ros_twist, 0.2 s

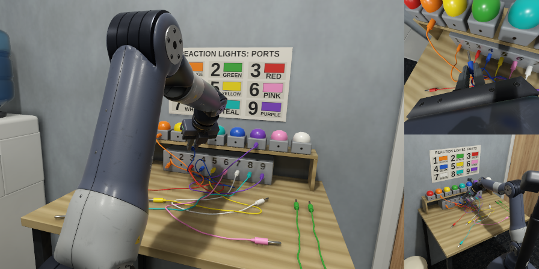R 654 57 959, 54 41 -73, 60 -80 -1, 13. Base. Camera -175 -219 1175, 94 28 -20, 29 -96 3

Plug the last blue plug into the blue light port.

twist: {linear: {x: 0.024, y: -0.173, z: 0.042}, angular: {x: -0.05, y: 0.01, z: -1.14}}
gripper: {position: 0.000}
cmd_vel: {linear: {x: 0.000, y: 0.000}, angular: {z: 0.00}}
